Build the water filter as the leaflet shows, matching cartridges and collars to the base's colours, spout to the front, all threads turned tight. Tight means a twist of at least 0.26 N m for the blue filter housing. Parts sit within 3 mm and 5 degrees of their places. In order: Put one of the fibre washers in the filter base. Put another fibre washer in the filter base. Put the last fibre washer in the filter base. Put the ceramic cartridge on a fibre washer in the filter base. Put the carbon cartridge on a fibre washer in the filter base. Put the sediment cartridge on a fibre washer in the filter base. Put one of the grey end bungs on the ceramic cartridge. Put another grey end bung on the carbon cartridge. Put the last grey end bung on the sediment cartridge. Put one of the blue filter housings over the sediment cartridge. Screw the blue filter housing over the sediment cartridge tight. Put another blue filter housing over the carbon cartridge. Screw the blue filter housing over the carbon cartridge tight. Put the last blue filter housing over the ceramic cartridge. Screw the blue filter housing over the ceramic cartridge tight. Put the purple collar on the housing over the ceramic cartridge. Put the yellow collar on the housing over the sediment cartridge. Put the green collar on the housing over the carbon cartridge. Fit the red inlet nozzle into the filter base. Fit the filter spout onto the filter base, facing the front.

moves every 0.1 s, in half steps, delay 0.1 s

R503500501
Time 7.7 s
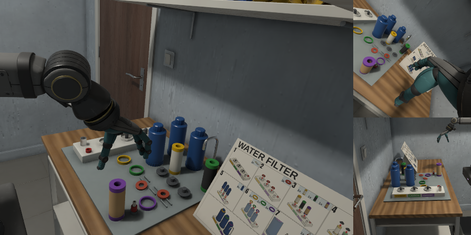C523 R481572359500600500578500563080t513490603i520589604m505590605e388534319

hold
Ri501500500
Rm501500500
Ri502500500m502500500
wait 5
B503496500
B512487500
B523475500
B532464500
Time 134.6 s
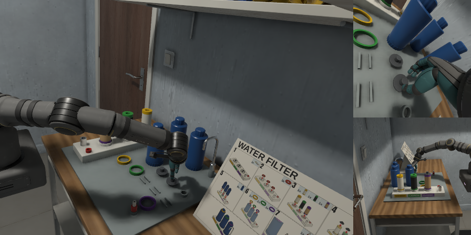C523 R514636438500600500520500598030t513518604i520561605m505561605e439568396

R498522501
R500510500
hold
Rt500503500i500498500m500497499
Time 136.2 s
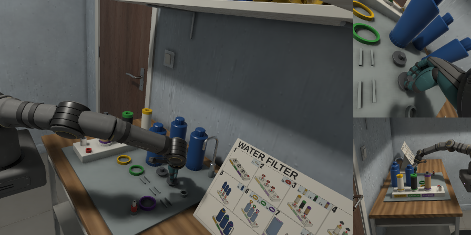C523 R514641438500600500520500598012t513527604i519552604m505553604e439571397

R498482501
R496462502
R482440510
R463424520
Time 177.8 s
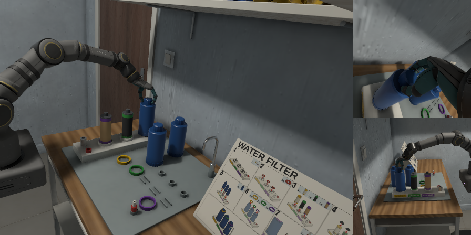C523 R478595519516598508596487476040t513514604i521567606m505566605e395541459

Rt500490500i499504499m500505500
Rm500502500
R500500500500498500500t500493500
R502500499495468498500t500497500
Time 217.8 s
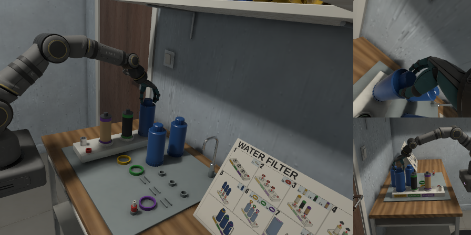C523 R478595520501600499584500555052t513507605i521571606m505572606e405534446

R502498499500452500500
R502498499500452500500
R502498499500452500500
R501500497500452500500
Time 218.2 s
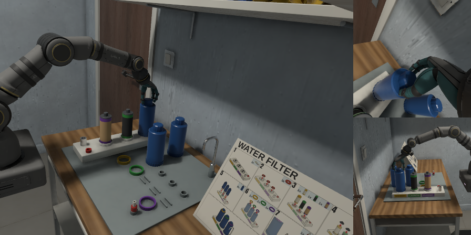C523 R478595520501600500565500576052t513507605i521571606m505572606e411534441

R501500497500452500500
R501500497500452500500
R502500499501450502500
R502498499501452502500
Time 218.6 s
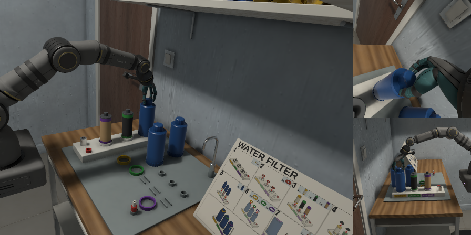C523 R478595519501600499541500591052t513507605i521571606m505572606e417537437

R502498499500452500500
R499498498500458500500
R499500498500464500500
R499500498500472500500
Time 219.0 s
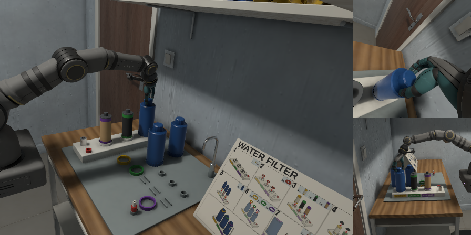C523 R478595519501600500513500599052t513507605i521571606m505572606e423544437

R500500500500478500500
hold
hold
hold
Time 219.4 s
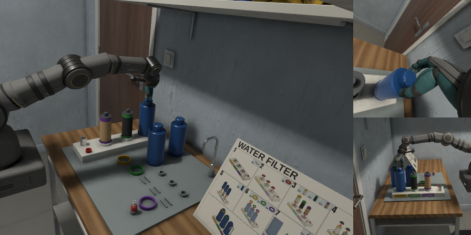C523 R478595519501600500499500600052t513507605i521571606m505572606e425549439

R501500497t500501500i499498500m500497500
Rt500507500i499492500m500491500
Rt500511500i500489500m500488500
Ri500494500m500494500
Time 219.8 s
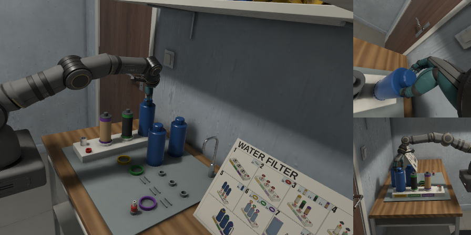C523 R478595519500600500498500600044t513510605i520567606m505567606e425550439

Rt500503500i500499500m500495500
Rt500504499i499495499m500496498
Rt501518496i499488498m500490497
Rt503530491i498482496m500484494
Rt503532489i498482495m500483494
Rt503533488i498480494m500482493
hold
Ri498481495
Rt503530490i498482495m499483494
Rt502526492i498484496m499485495
R499498498500506500500t503528491i498483496
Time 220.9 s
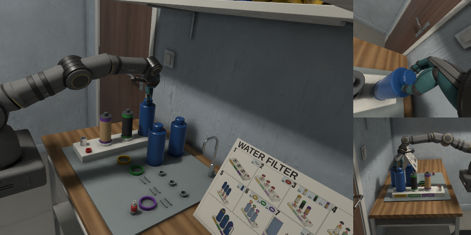C523 R479595520500600500499500600034t513516604i520563605m506562605e425550439

R498498501500540500500t503532489i498481495m499483494
R497498499500578500500t504533488
R497498499500608500500m499483494
R499500498500618500500
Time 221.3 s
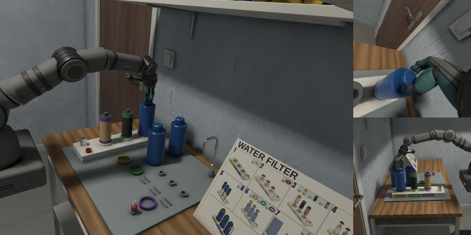C523 R478595520500600499526501597034t511515604i520562605m505561605e422543437

R499500498500622500500
R500500500502622499500
R500498500501622497500
R500498500501622497500
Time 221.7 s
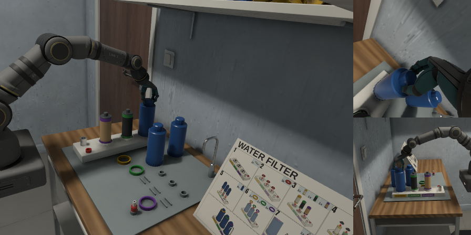C523 R478595519499600500583501556034t511515604i520562605m505561605e408534444

R501498502499616498500
R501498502499610498500t505532489i498482495
R501498502499584498500t503516497i499492499m500492498
R498498501499550498500t500501500i500501500m500501500
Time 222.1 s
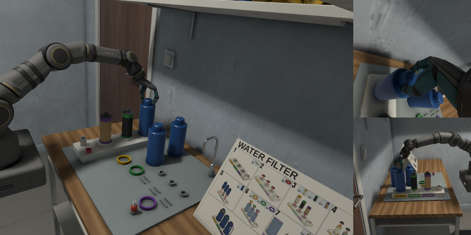C523 R479595519499600500600501492034t511514604i520561605m505560605e402543457

Rt501500500i500502500m500502500
Rt501500500i500503500m500502500
R500500500t502499500i500502500m500502500
Rt502498500i500503500m500503500
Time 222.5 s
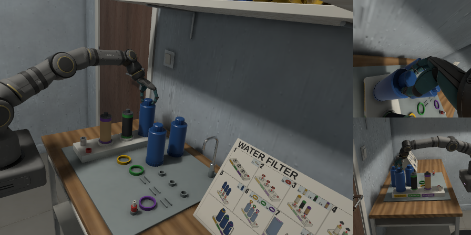C523 R478595519500600500597500477039t510512604i520564606m505564606e404551460

Rt502492500i500508500m500509500
Ri500507500m500508500
Rt501496500m501505500
hold
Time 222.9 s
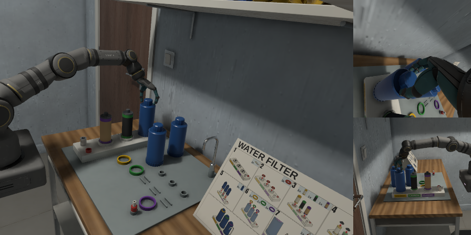C523 R478595520500600500597500477052t512506604i520571606m505571606e404552461

R502498499500480500500t500501500
R502498499500446500500
R501498497500414500500
R498498496500394500500
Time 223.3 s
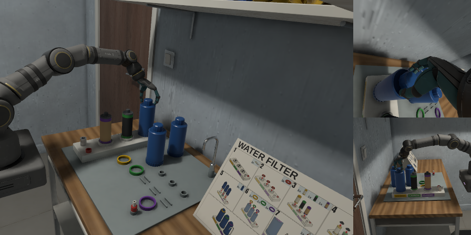C523 R479595520500600500600500495053t512506604i520572606m506572606e403548459

R498500496500386500500
R499498498500382500500
R502498499500380500500
R502496499502378499500
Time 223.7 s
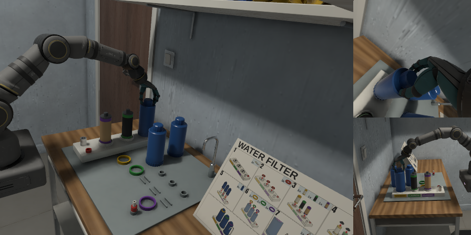C523 R478596519500600498581501558052t512507604i520572606m506572606e405534447

R504496498503378501500
R504494498503378501500
R506494498503390503500
R505498496503426503500
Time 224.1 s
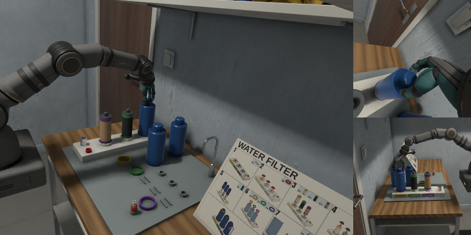C523 R478595520501600498522501598052t512507604i520572606m506572606e419539438

hold
hold
R499498498500498500500t500504500i500497500m500496500
Rt500510500i500491500m500490500
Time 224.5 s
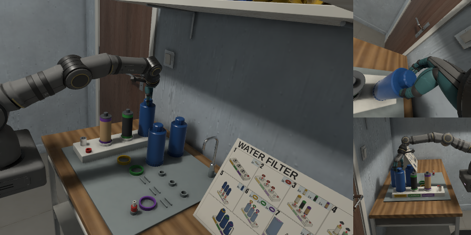C523 R478595519500600500499500600052t512507604i520572606m506572606e425549439

Rt500512500i500489500m500488500
R502500499t500511500i500488500m500488500
Rt500498500i500497500m500499499
Rt501508499i499496499m500495498
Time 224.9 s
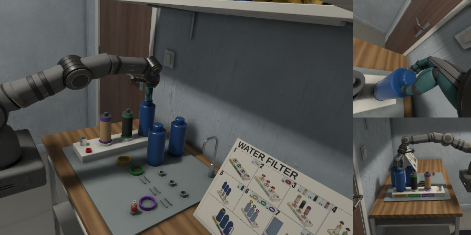C523 R478595520500600500498500600036t513514605i521563606m506563607e425549439

Rt502522494i498491497m499490495
Rt503534489i498484496m499484494
R501498497500512500500t503533489i498484496m499484494
R500498500500548500500t503533488i498482495m500482494
R500500500500586500500
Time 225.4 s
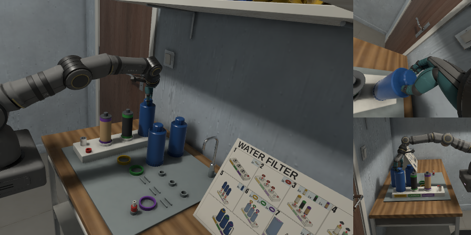C523 R478595519500600500499500600034t513516604i520563605m505562605e425549439

R500500500500612500500
R499502498500620500500
R500502500500622500500
R500500500502622499500
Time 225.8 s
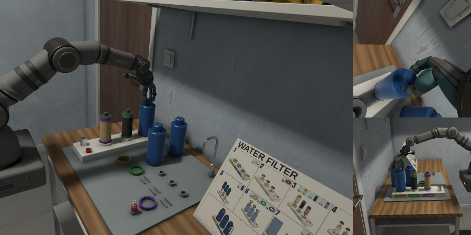C523 R478595519500600499553501585034t511515604i521562605m506562605e414536439

R500500500501622497500
R502500499499620498500
R502500499499616498500
R503498501499606498500t505529491i498486497m499485495
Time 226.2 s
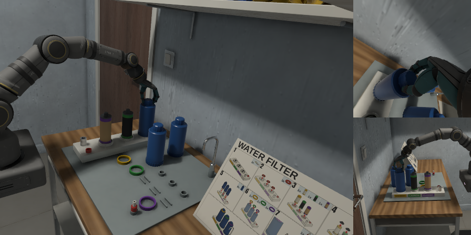C523 R478595519499600500596501528034t511515604i521562605m506562605e402537452

R500500500499578498500t502513498i499494499m499494499
Rt500501500i500501500m500501500
Rt501500500i500502500m501502500
Rt501500500i500503500m501502500
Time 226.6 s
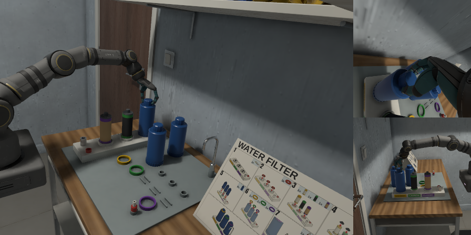C523 R479595519500600500598500479036t510513604i521561605m505562606e404551460

Rt501499500i500503500m500502500
Rt501496500i500505500m500504500
Rt502491499i500509500m500510499
Rt502494500i499506500m500507500
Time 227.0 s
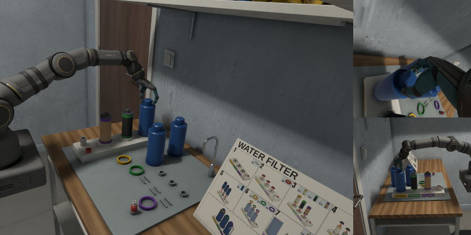C523 R478595519500600500598500478043t511510604i521566605m506566606e404552461

Rt502497500
R500498500500498500500
R502498499500474500500t500501500m499500500
R502498499500442500500t500501500
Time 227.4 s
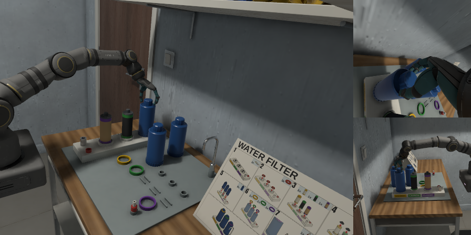C523 R478595520500600500598500479053t513506604i520571605m506572605e404552461

R501498497500410500500
R497498497500392500500
R498500496500384500500
R499500498500380500500
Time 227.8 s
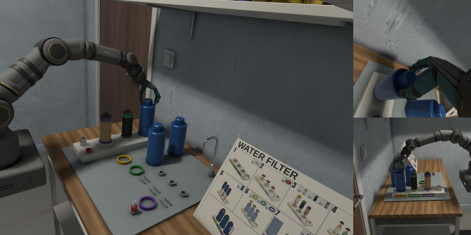C523 R478596519500600499595500530052t513506604i520571605m505572605e401539454

R502498499500378500500
R502496499503378501500
R504492500503378501500
R504494500503378503500
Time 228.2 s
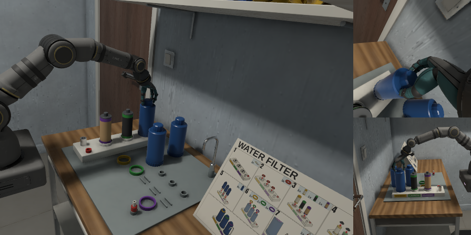C523 R478596520501600498552501586052t513506604i520571605m505572605e412535441

R506494498503396503500
R505498496503434503500
hold
R500500496
